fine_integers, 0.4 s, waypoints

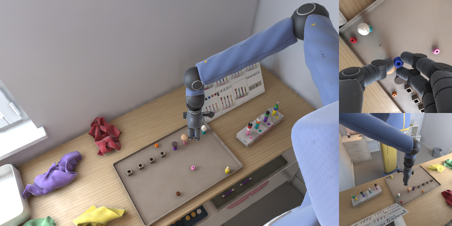R 681 -302 138, 3 -1 -100, -73 69 -3, 6, tips 0 -14 177, 15 18 178, -15 12 178. Base. Camera 133 215 1258, 50 -36 -79, -64 -77 -6
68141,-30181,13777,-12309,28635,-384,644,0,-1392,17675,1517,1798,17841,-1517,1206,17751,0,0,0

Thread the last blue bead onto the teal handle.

63883,-39286,15568,-13955,27889,-496,0,0,-863,17508,1517,1308,17699,-1517,976,17653,-1,-3,-6
